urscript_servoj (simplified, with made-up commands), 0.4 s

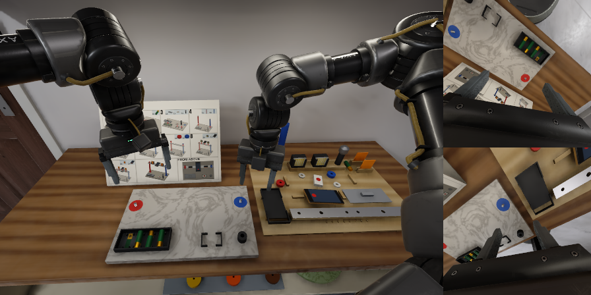R joints 121 43 -117 122 -70 21 28, 437 -280 148, -7 8 -99, -66 -75 -1, 64. L joints 117 -4 -101 76 -84 29 169, 528 -7 225, 0 0 -100, 0 100 0, 110. Torso joints 618. Base. Head -24 38. Camera 129 -36 567, 72 -33 -61, -41 -91 0
right: servoj([2.1165, 0.7573, -2.0502, 2.1355, -1.2254, 0.3668, 0.4916])
right: rq_move(106)
left: servoj([2.0387, -0.0663, -1.7676, 1.3310, -1.4666, 0.5071, 2.9479])
left: rq_move(0)
set_torso([0.618])
set_base([0.000, 0.000, 0.0000])
set_head([-0.4266, 0.6584])

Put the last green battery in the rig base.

right: servoj([2.1388, 0.8167, -2.0800, 2.1296, -1.2601, 0.3496, 0.2962])
left: servoj([2.0393, -0.0686, -1.7675, 1.3298, -1.4672, 0.5075, 2.9488])
set_base([0.000, 0.000, -0.0003])
